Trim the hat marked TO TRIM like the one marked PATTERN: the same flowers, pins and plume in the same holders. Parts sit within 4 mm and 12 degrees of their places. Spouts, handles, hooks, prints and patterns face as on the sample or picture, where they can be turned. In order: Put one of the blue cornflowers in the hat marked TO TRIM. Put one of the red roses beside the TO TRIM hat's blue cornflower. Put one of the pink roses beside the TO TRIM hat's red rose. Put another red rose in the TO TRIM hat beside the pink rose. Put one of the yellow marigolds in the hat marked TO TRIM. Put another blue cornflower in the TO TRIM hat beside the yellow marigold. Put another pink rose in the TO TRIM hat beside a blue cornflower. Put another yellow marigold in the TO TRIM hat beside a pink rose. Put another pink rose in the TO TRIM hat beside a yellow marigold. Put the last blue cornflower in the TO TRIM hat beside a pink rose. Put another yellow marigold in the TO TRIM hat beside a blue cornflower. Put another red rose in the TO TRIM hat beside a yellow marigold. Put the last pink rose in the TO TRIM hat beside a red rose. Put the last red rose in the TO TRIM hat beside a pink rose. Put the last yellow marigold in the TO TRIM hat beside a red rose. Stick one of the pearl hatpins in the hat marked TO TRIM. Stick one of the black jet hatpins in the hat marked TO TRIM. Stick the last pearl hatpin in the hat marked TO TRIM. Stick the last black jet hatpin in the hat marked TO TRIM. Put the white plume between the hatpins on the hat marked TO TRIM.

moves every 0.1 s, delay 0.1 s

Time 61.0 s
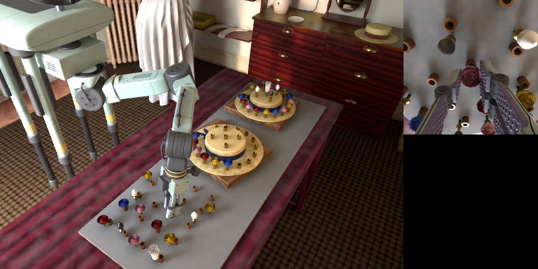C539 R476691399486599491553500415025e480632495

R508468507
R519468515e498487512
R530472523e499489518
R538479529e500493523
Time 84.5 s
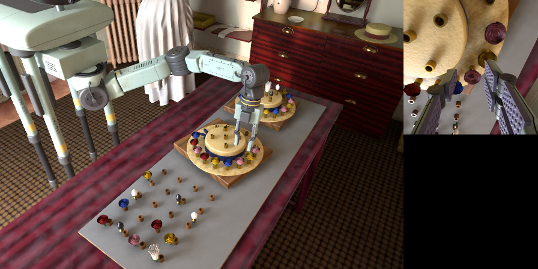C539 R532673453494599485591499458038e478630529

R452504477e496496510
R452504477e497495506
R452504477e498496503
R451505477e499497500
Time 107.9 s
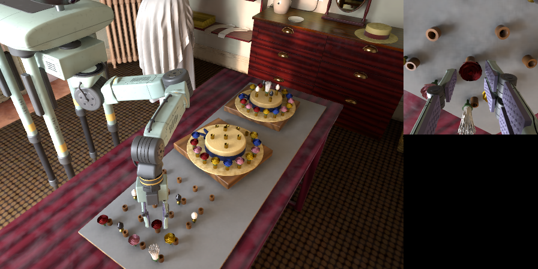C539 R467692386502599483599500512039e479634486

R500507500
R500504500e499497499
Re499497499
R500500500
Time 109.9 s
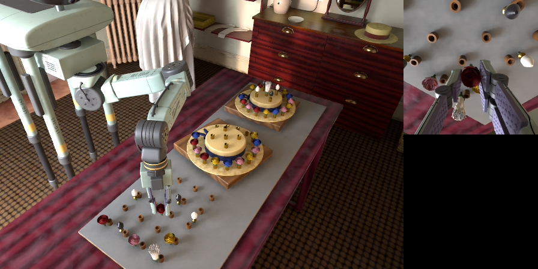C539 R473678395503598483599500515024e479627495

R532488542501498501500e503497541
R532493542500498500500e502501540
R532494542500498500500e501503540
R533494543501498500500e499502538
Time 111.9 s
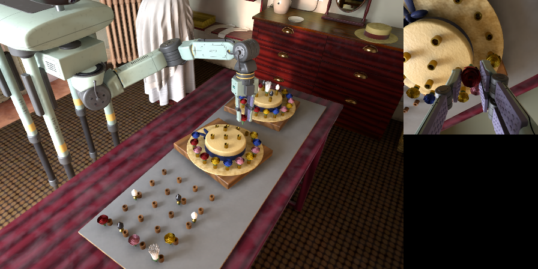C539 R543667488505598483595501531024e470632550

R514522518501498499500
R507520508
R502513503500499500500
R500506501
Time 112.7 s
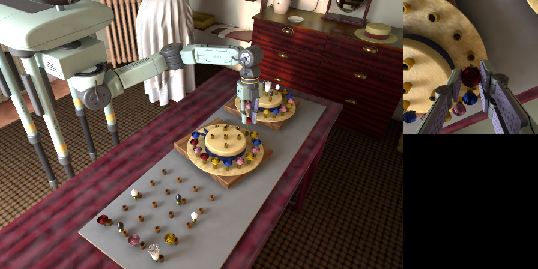C539 R546676493505599484595500533024e470638552

R500515499e499505503
R500513500
R500510500
R500509500
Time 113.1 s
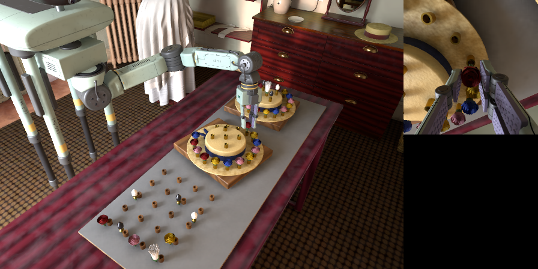C539 R546681493505599484595500533024e470640553

R500507500
R500506500
R500506500
R500505500
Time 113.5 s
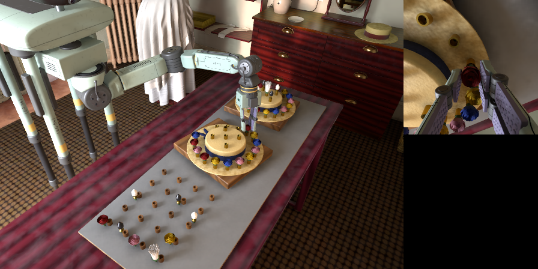C539 R546684493505599484595500533024e470642554

R500504500
hold
R500501500
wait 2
R500501500500500500514
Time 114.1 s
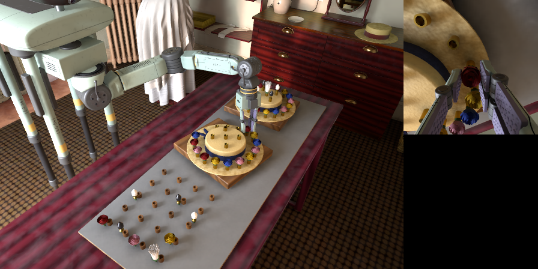C539 R546685493506599484595500533024e470642554

hold
hold
hold
hold
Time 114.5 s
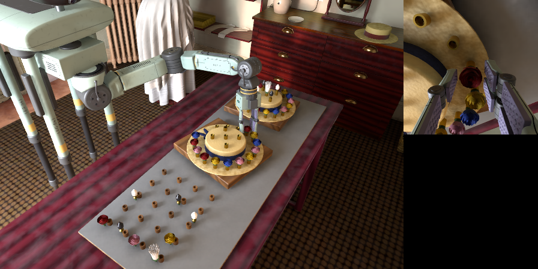C539 R546686493506599484595500533038e470642554

hold
R500497500
R500492500
R499482499
R498470497e499481495
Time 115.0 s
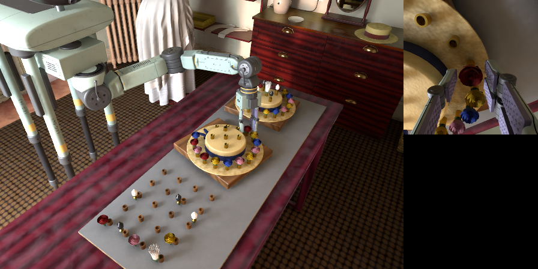C539 R546684493506599484595500533038e470642554

R492467490
R481470477500499500500
R473481467
R469490462e500491495
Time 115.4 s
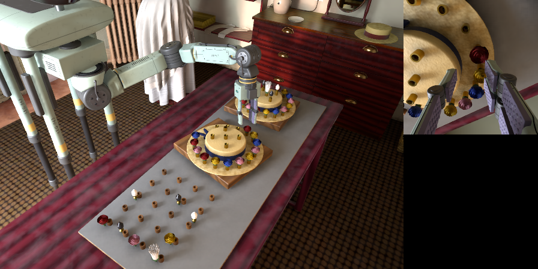C539 R542671488506598484594500533038e470635552

R467498460e501492494
R468503461e503497493
R467504460500499501500e505498490
R467504459e506497486
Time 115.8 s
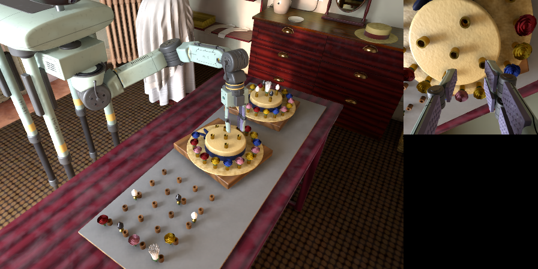C539 R527670469506599484594500534038e471631548

R467504459e506497485
R468504461e506496483
R468504461e506495482
R468504461500499500500e507496478
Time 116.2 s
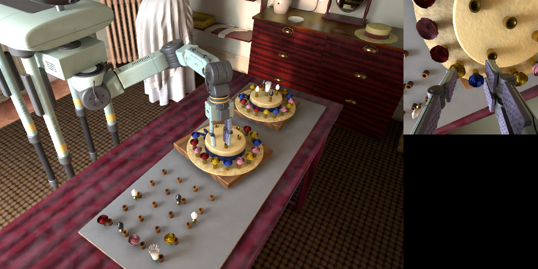C539 R513671451506599485594500535038e474629540

R467504459e507495475
R468504460e507496474
R467504460e506494471
R467504460e505494469
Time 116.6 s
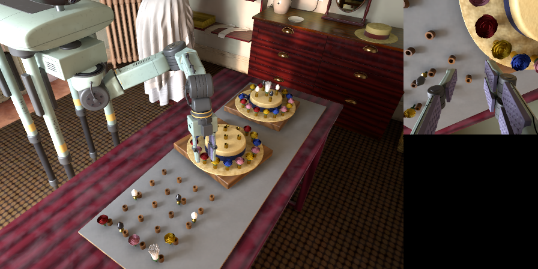C539 R501673435506599485594500535038e476627531

R467504460499499500500e505497467
R467504460e504497465
R468504460e502496463
R467504460e500496461
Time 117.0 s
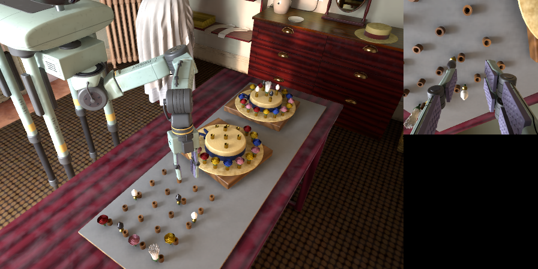C539 R485675415506599485593500536038e479625513

R467504460e498496459
R467504460500499500500e499506457
R467503460e499514456
R467504459e495510455
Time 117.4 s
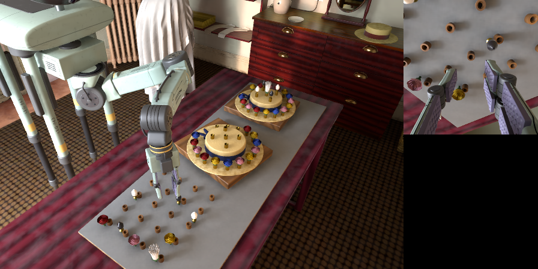C539 R471677398507599485593500537038e478627493

R468505461e491503458
R469506463499499500500e488501460
R472509467e488502465
R478511472e490505472
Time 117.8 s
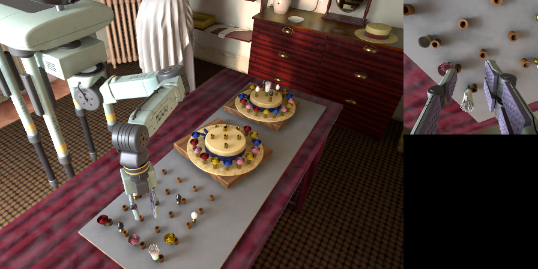C539 R457679381507599485592500538038e474628476

R485511481e493505480
R492511490
R497507497
R499504499
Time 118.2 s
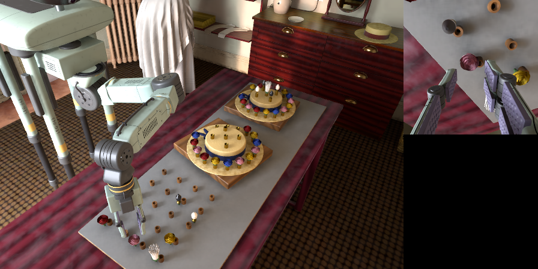C539 R452684373507599485592500538038e472630470

hold
hold
hold
R501506500
R501512500
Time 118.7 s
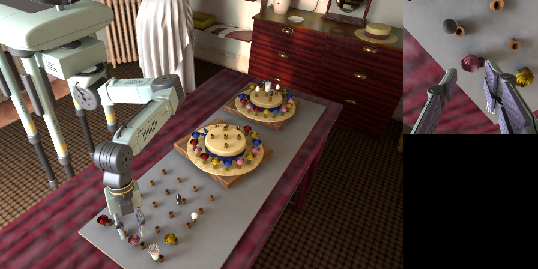C539 R451684373507599484592500538038e472631470

R500516500
R500516499
R500514500
R500510500
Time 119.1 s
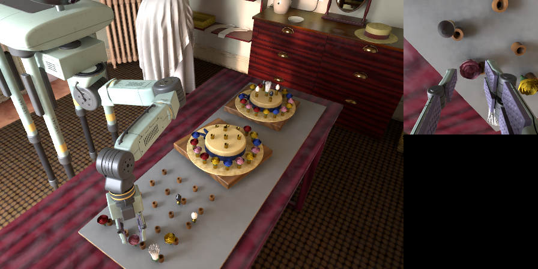C539 R452691373507599484592500538038e473634470

R500506500
R499504500e499498499
hold
R500500500
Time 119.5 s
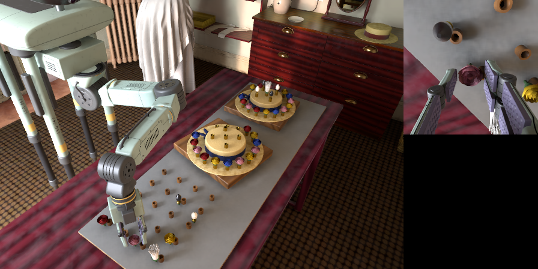C539 R452694373507599484592500538038e473634469

hold
R500500500500500500484
R500500500
hold
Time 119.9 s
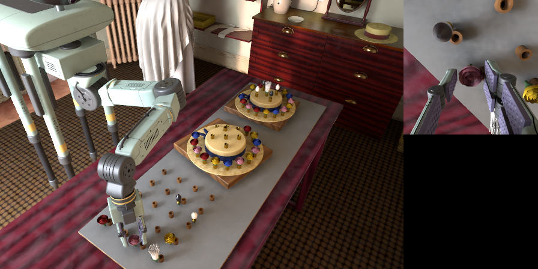C539 R452694373507599484592500538033e473634470

hold
hold
hold
hold
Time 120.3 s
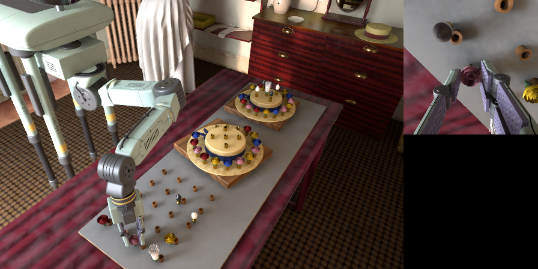C539 R452694373507599484592500538027e473634470

hold
R500500500500500500494
hold
hold
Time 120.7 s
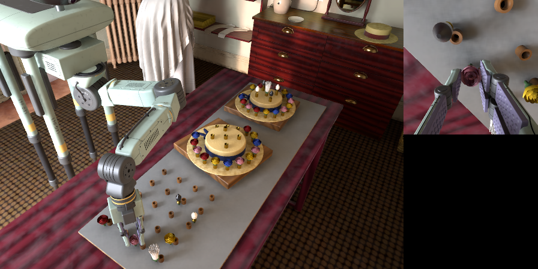C539 R452694373507599484592500538025e473634470

hold
hold
R500495500
R500488501
R503477505500499500506
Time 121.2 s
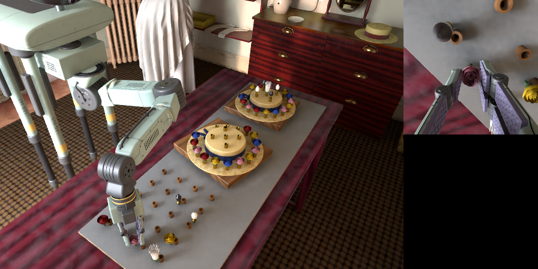C539 R452692373507599484592500538024e473633470

R508469510500498500500
R516471523500498500500e506485524
R524478534501498500500e510486536
R528485540501497501500e512492542
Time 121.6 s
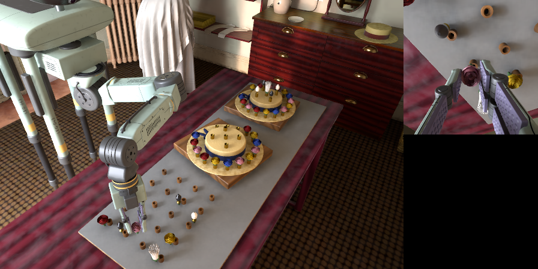C539 R455682378507598484592500540024e474629475

R530490542501497501500e511496545
R530494542500497500500e509499544
R530495542500497500500e507500544
R530495543501497500500e505500545
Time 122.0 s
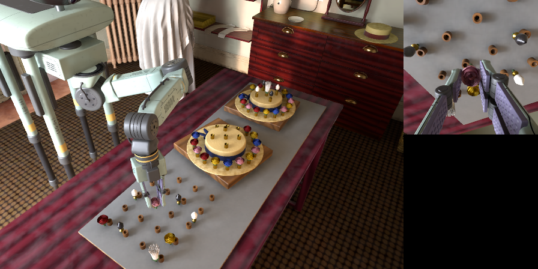C539 R467677396507598484590500544024e478627495

R530495543501497500500e502501543
R530495543501497500500e500502543
R530495543501497500500e498503542
R530495542e496502540
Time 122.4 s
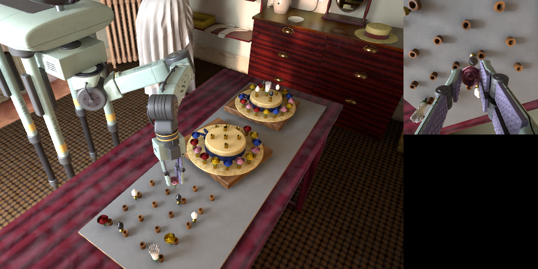C539 R482674418508599485588500548024e479627519

R530495543500497500500e494503539
R530494543500497500500e493505538
R530495542501497500500e492505534
R530495541501497500500e490502532
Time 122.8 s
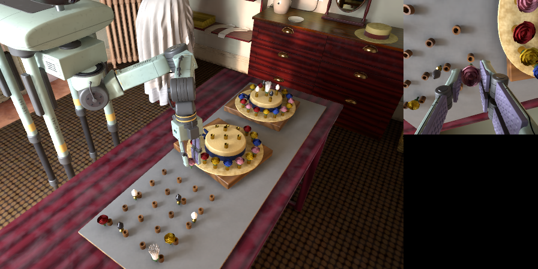C539 R494672437509598485586501552024e476629535

R530495543501497500500e489503531
R530494543500497500500e489504529
R530494542500497500500e489504526
R530495543501497500500e489502523
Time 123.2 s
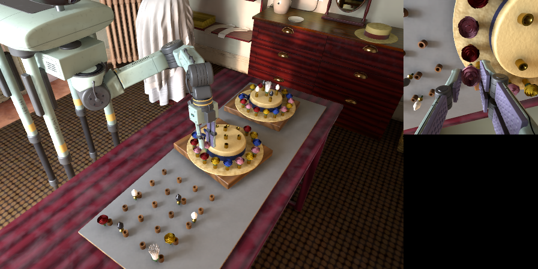C539 R507669456509599485583501555024e471631548

R529495542501497500500e490503520
R529495542500497499500e490503519
R530495542500497499500e491503516
R530495542e492502513
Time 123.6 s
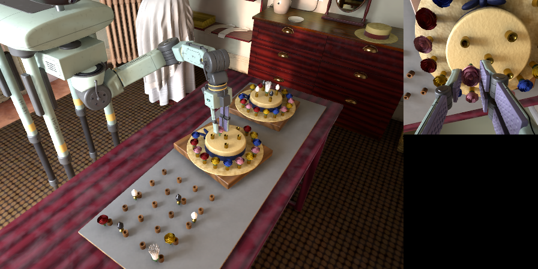C539 R520667475510599486581500559024e466633556

R529497541501498500500e493502511
R529501541501497500500e494504510
R528506540500496500500e495506509
R521514529500497499500e496508508
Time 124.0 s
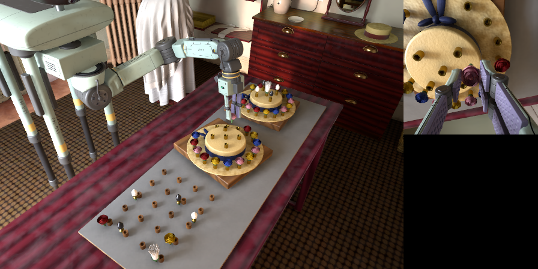C539 R532667493510599486578501562024e464635561

R514519520501497499500
R507516509
R503512503
R500506501
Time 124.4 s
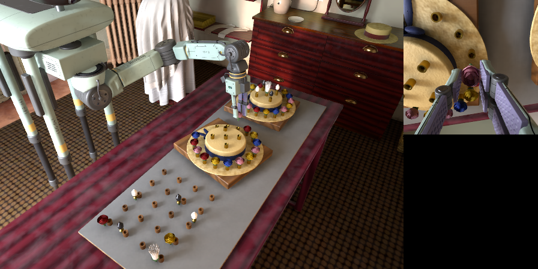C539 R538673501511599487576500565024e463638563

hold
hold
R500500499
hold
hold
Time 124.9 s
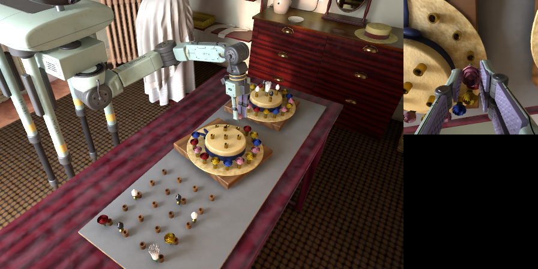C539 R538674501511599487576500565024e463639563

R500506500
R501512499
R501515499
R500514500
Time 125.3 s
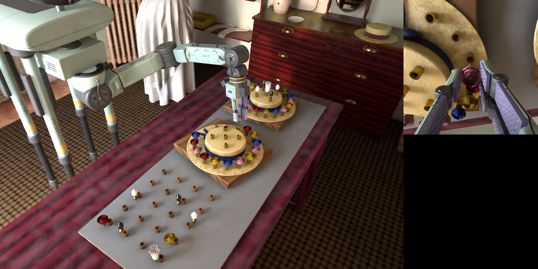C539 R538678500511599487576500565024e463640563

R499511500
R500509500499499500500
R500507500e498501503
R500506501
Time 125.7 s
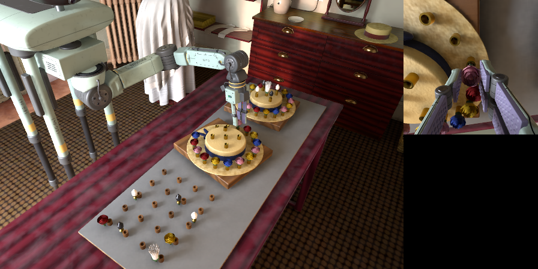C539 R538683500511599487576501565025e463643564

R500505500
R500505500
R500504500
R500503500
